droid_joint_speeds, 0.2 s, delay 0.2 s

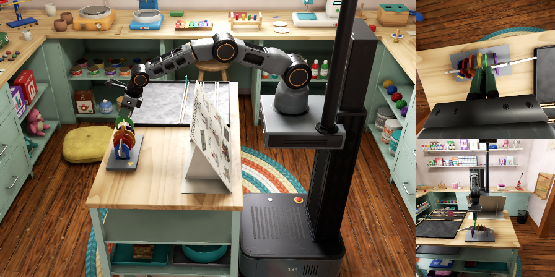R joints -8 61 52 -4 42 -170, 743 101 961, 43 0 -90, 2 -100 0, 5. Torso joints 536. Base. Camera 362 1639 1879, 2 -83 -56, -100 -2 -1

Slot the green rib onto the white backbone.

[0.00, 0.00, 0.01, 0.00, -0.02, 0.00, 0.97, 0.000, 0.000, 0.000, 0.00]
